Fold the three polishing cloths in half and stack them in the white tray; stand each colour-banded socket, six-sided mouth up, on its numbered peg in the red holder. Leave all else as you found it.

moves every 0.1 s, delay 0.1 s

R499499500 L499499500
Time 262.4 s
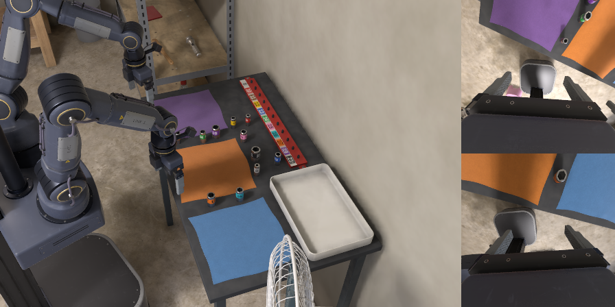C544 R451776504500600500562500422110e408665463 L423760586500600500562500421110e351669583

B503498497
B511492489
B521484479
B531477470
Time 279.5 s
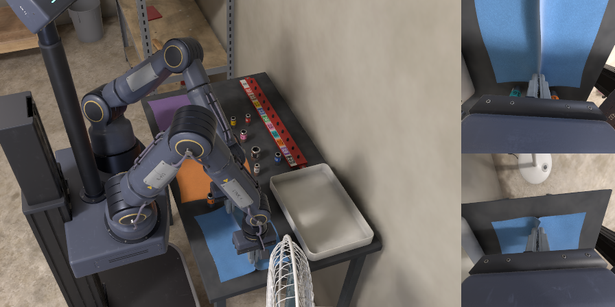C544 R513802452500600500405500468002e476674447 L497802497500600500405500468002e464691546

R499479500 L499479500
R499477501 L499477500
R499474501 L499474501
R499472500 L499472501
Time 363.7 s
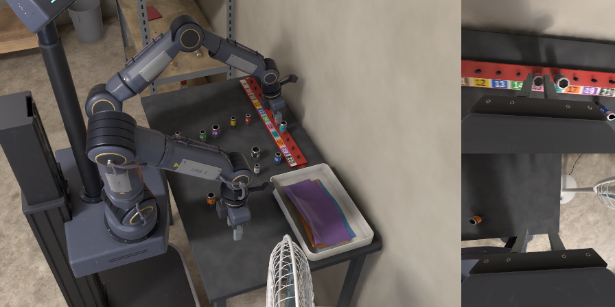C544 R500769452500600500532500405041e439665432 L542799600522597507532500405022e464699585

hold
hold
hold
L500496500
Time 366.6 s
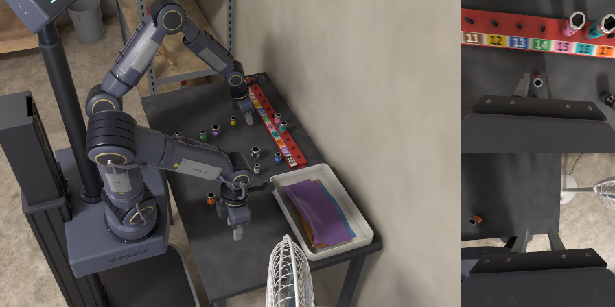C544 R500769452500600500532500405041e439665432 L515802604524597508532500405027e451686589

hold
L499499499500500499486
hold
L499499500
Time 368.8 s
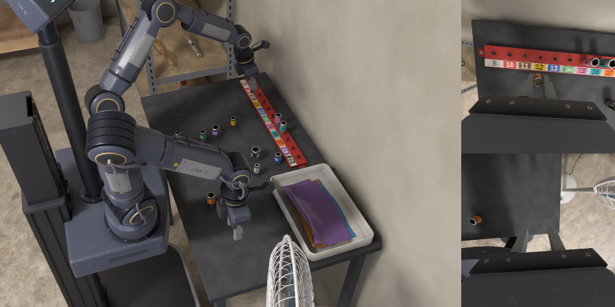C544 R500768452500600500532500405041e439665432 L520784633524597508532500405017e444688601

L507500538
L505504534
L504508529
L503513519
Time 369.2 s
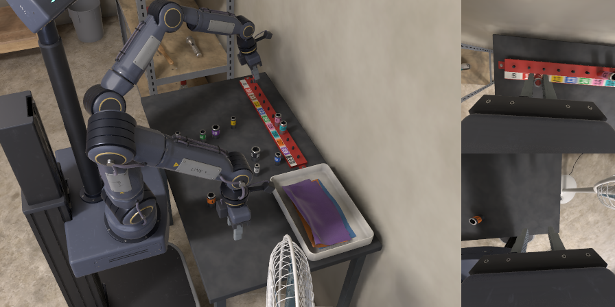C544 R500768453500600500532500405041e439665432 L523785649524597508532500405017e447697608

L501517509
L500515503
L499510501
L499504499
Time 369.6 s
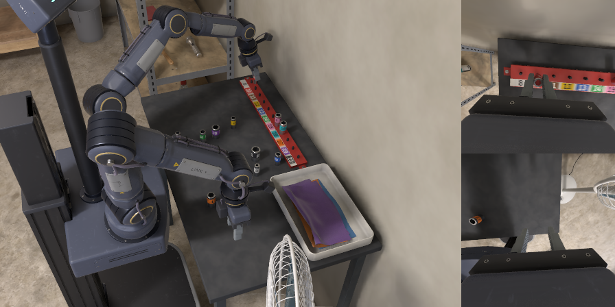C544 R500768453500600500532500405041e439665432 L524792655524597508532500405017e449704611

hold
hold
hold
L499501499
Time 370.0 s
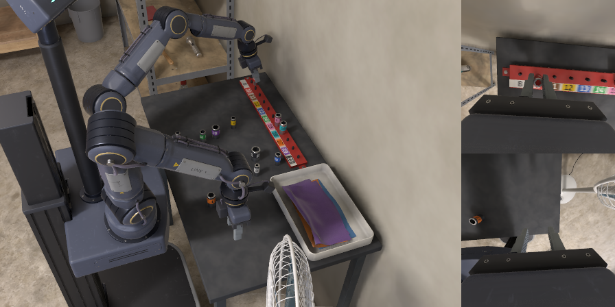C544 R500768453500600500532500405041e439665432 L524793655524597508532500405017e450704611

L499503499
L499504500
L499504500
L499505499
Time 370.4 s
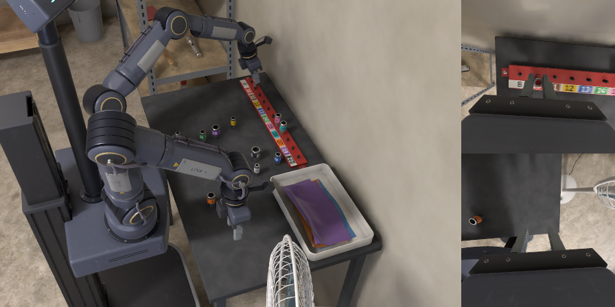C544 R500768453500600500532500405041e439665432 L524795655524597508532500405017e450705611

L499505499
L499504500
L499504500
L499504499
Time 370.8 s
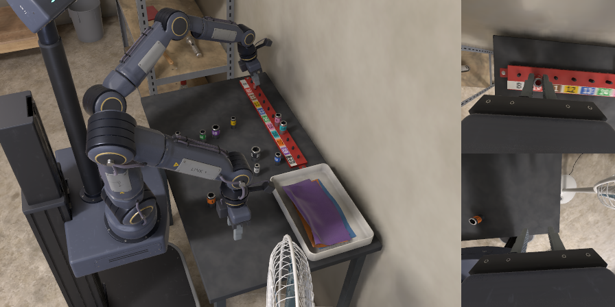C544 R500768453500600500532500405041e439665432 L524797655524597508532500405017e450706612

L499503499
L499502499
L499502500
hold
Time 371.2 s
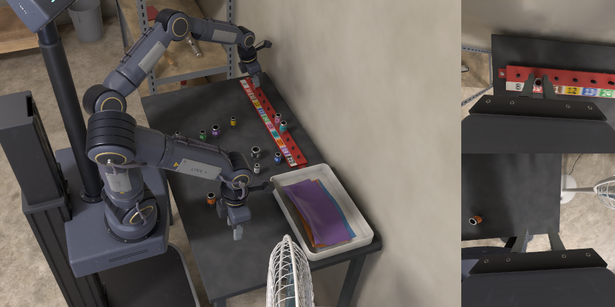C544 R500768453500600500532500405041e439665432 L524799655524597508532500405017e451707612

L499500499
hold
hold
L499501499500500500515
L499501499500500500509
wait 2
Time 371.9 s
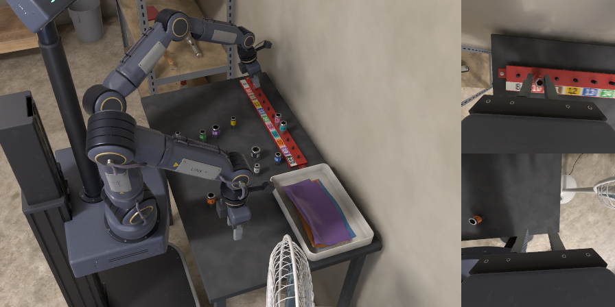C544 R500769452500600500532500405041e439665432 L524799655524597509532500405030e451707612

L499497500
L499492500
L499488500
L499483500
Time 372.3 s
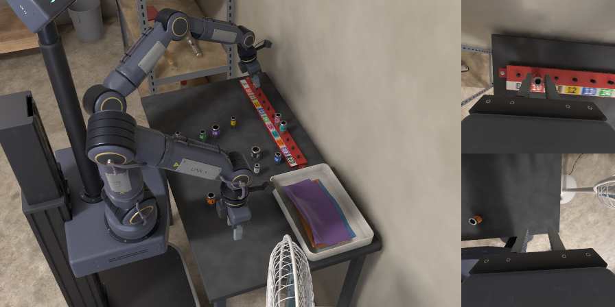C544 R500768453500600500532500405041e439665432 L524798655524597508532500405026e450706612

R499500500 L499478498
L498474495
L495477488500500500510
L490484477
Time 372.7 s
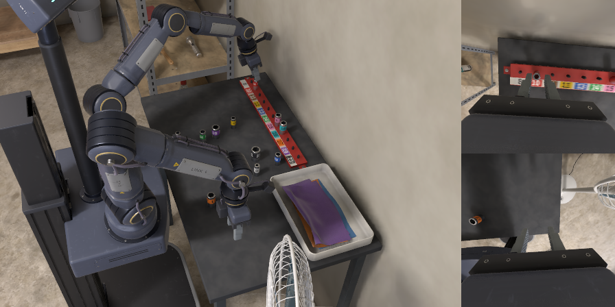C544 R500769453500600500532500405041e439665432 L523788653524597508532500405026e448702610

L486493470
L485497467499501501500
L485498465
L485499466
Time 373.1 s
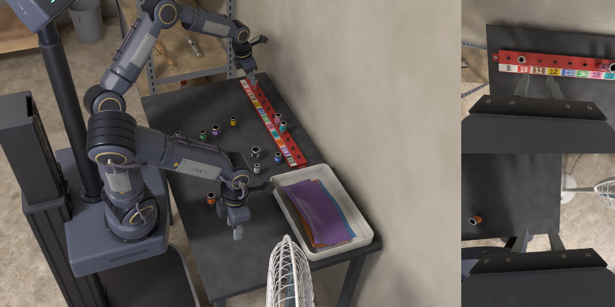C544 R500769453500600500532500405041e439665432 L518785640524597508532500405036e443691605

L485499466500500501500
L485499466
L485499467
L485500466499500501500
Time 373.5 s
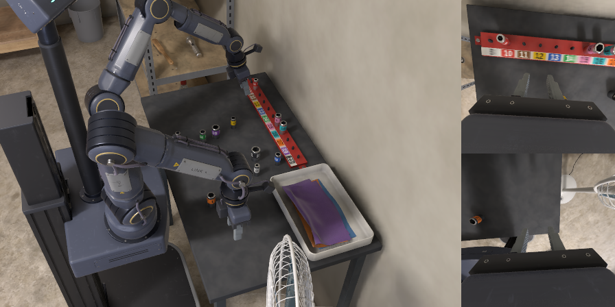C544 R500769453500600500532500405041e439665432 L511785625523597508532500405036e439683599

L485500466
L485499467500500501500
L485500466500500501500
L485502466
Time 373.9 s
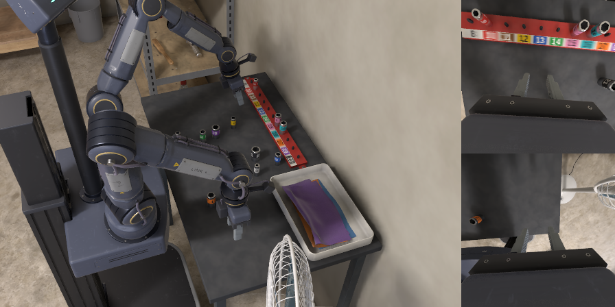C544 R500769453500600500532500405041e439665432 L505785611522597507532500405036e436677592

L488508472
L492517482
L495523490
L498523497
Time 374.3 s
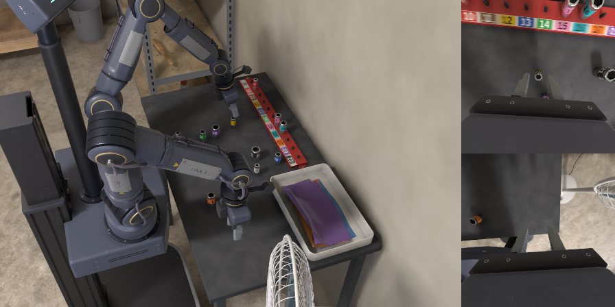C544 R500769452500600500532500405041e439665432 L501791600521597507532500405036e436675587

L498521500
L498517500
L499513500
L500509500
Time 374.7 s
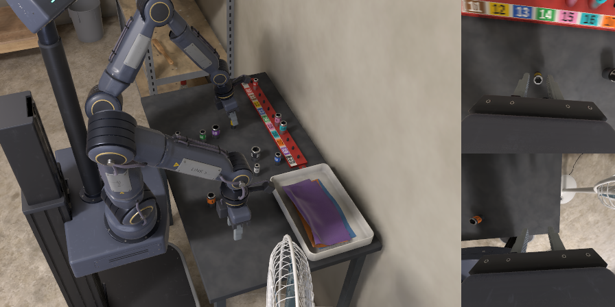C544 R500769453500600500532500405041e439665432 L501800600521597507532500405036e442679588

L499505500
hold
L499500500
L500499500500500500487
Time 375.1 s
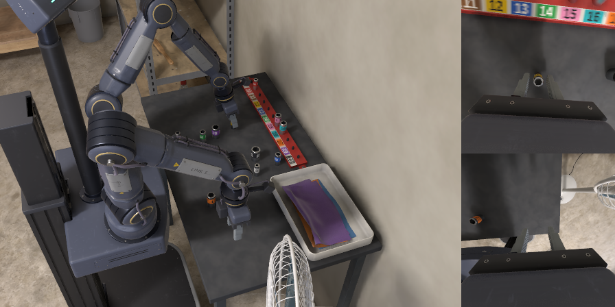C544 R500769453500600500532500405041e439665432 L501802600521597507532500405036e444680588

hold
L499499499
hold
hold
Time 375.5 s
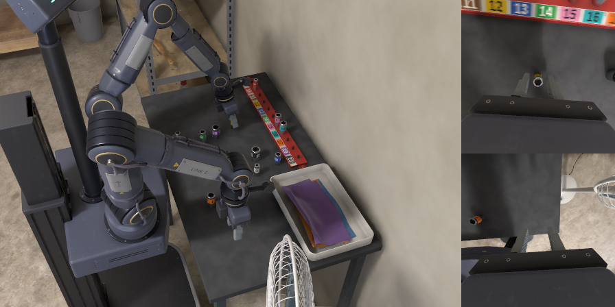C544 R500769453500600500532500405041e439665432 L501802600521597507532500405032e444680588

hold
L499500500500500500486
hold
hold
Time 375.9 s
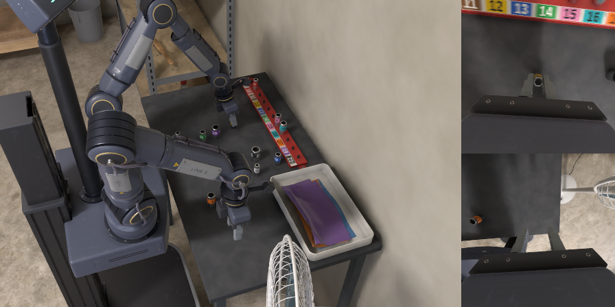C544 R500769453500600500532500405041e439665432 L501802600521597507532500405018e444680588

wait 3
L499495500
L499489500
L500480500
L500473500
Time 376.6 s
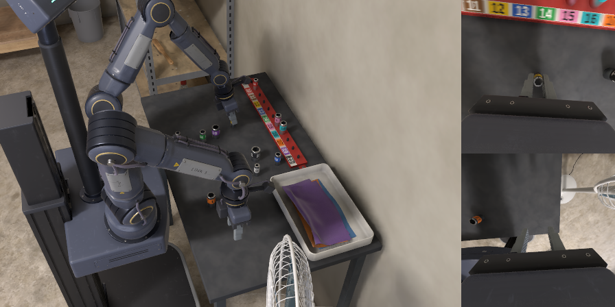C544 R500769453500600500532500405041e439665432 L501799600521597507532500405018e443679588

L501467503
L505466507
L513477515
L521490524
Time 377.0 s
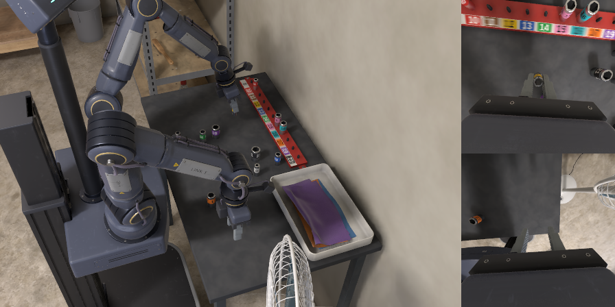C544 R500769452500600500532500405041e439665432 L503785602521597507532500405018e435674587

L525497529
L526499529
L526499529
L525499529
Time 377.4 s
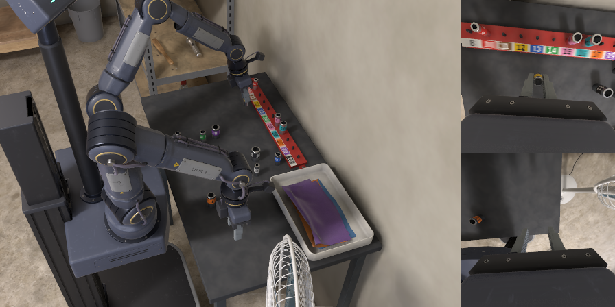C544 R500769453500600500532500405041e439665432 L514784614521598507532500405018e440679592

L525499529
L524500528
L524502527
L522507525
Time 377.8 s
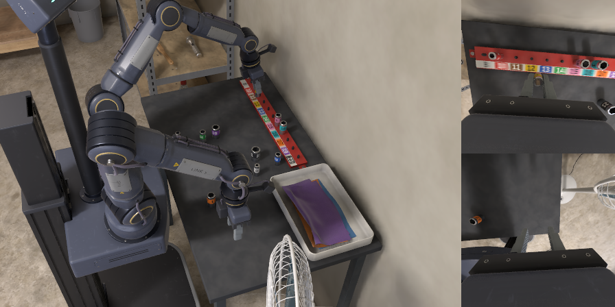C544 R500769453500600500532500405041e439665432 L525784627521598507532500405018e448688597

L514513516
L506518508
L501516503
L500511500
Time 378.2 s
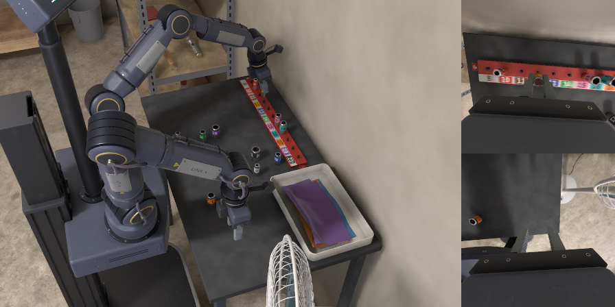C544 R500769453500600500532500405041e439665432 L531791633521598507532500405018e454697601

L499504499
L499501499
hold
hold
L499501500
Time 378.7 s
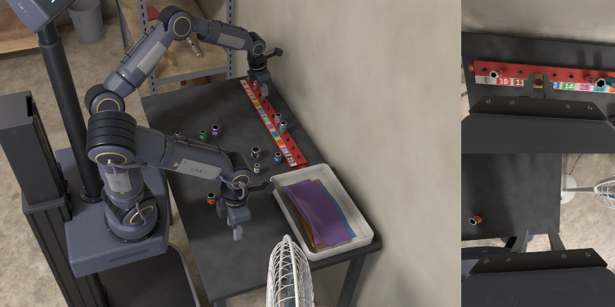C544 R500769453500600500532500405041e439665432 L531793633521597507532500405018e455699601

L499503500
L499504500
L499505500
L499505500
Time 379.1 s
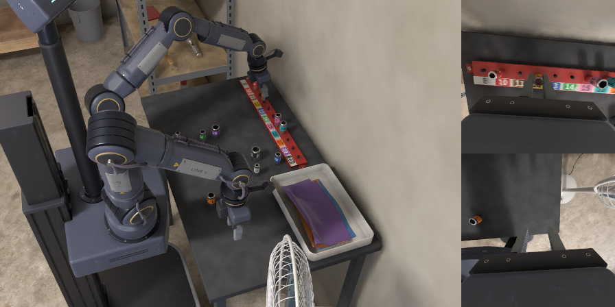C544 R500769453500600500532500405041e439665432 L531795633521597507532500405018e455700601

L499504499
L499504499
L499504500
L499503500
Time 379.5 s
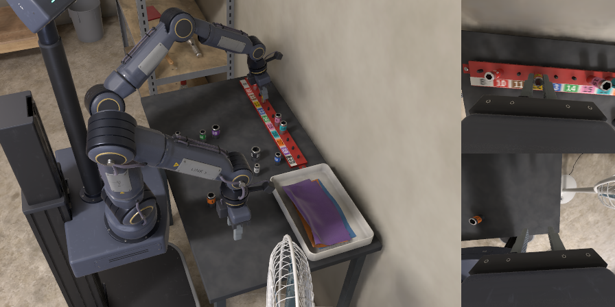C544 R500769453500600500532500405041e439665432 L531797633521597507532500405018e456701602

L499502500
L499502500
L499502500
L499501499
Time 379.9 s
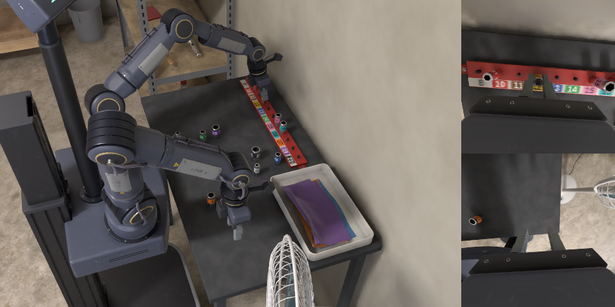C544 R500769453500600500532500405041e439665432 L531799633521597507532500405018e456702602

L499501499
hold
hold
L499501499500500500515
L499501499500500500508
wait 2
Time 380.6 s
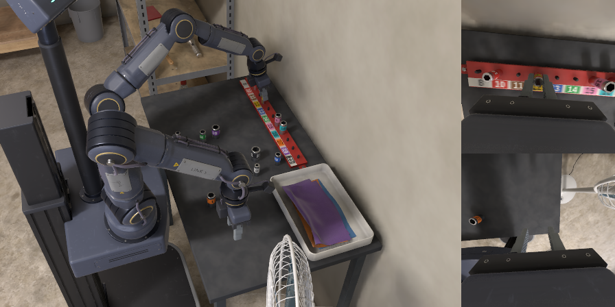C544 R500769453500600500532500405041e439665432 L531799633521597507532500405019e456702602

hold
hold
L499497500
L499494500
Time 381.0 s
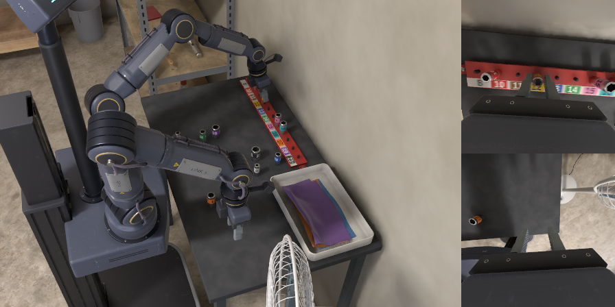C544 R500769453500600500532500405041e439665432 L531799633521597507532500405026e456702602

L499490500
L499486500
L499482500
L499478499
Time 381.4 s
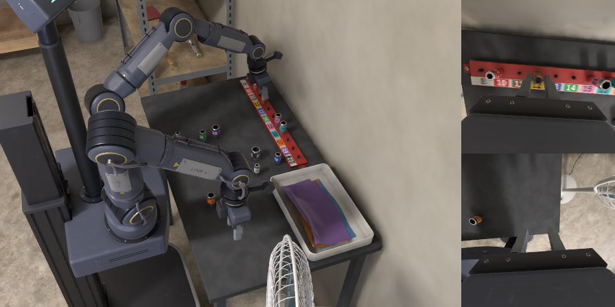C544 R500769453500600500532500405041e439665432 L531796633521597507532500405026e455700601

L493478495500500500509
L485481490
L477487485
L471494482
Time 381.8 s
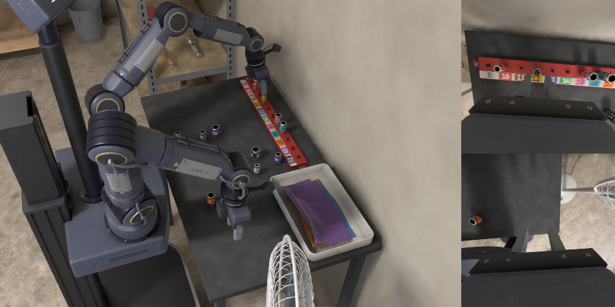C544 R500769453500600500532500405041e439665432 L528787631521597507532500405034e451693600

L468498480499500501500
L467499478499500502500
L468500478499500502500
L467500479499500502500
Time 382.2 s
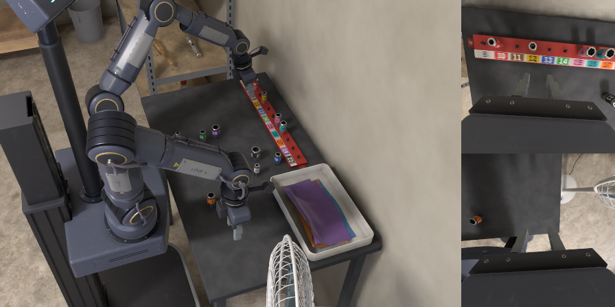C544 R500769453500600500532500405041e439665432 L515785622520598507532500405035e442683596

L467499479499500502500
L467499478499500502500
L467500479499500503500
L466499478
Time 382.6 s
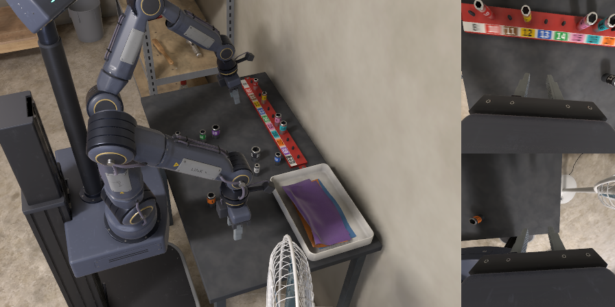C544 R500769453500600500532500405041e439665432 L501786613518598506532500405035e434676593

L467499478499500502500
L467499479499500502500
L467500479499500502500
L467500479499500503500
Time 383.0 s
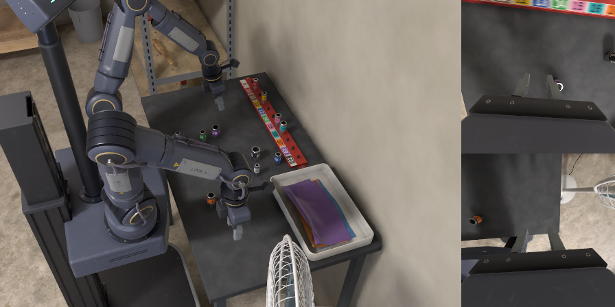C544 R500769453500600500532500405041e439665432 L487785603515599505532500405035e425671589

L467499478
L468499479500500502500
L467500479499500502500
L467500479499500502500
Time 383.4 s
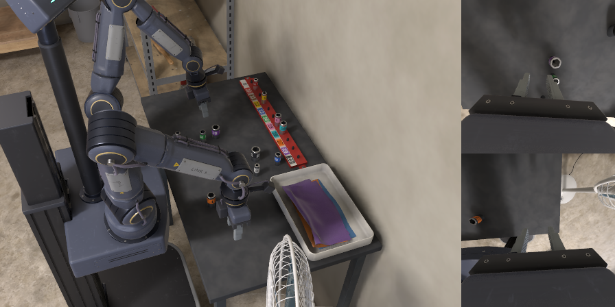C544 R500769453500600500532500405041e439665432 L473785594512599504532500405035e416667586

L467499479
L469499479500500501500
L472503481
L475509484
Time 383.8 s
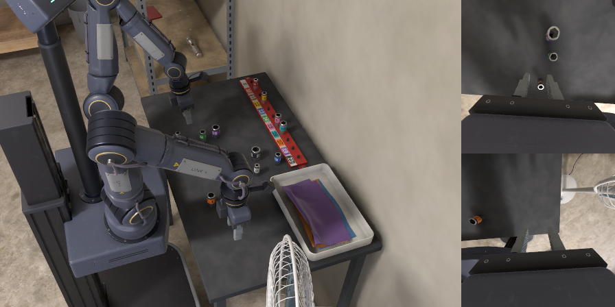C544 R500769453500600500532500405041e439665433 L459785585510599503532500405035e406664584

L482515489
L491520495
L496521498
L498519499
